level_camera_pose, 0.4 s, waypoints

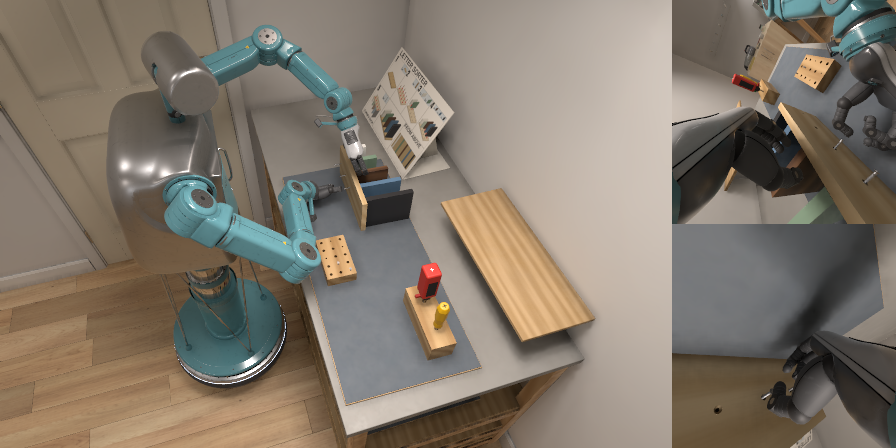R 17 1156 1096, 93 11 35, -32 70 64, 9, tips 17 30 107, 18 64 108, 6 44 74. L 77 1056 1099, 30 95 8, -24 0 97, 36, tips 15 -22 124, 21 -72 125, 4 -73 125. Base. Camera 1219, 0 78 63, 100 0 0
R504789524593511535468570564009t500500500i500500500m500500500 L519764525530595508476500597036t500500500i500500500m500500500 B500500500

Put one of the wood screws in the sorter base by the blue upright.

R502789523593511535468570564008t500500499i500499500
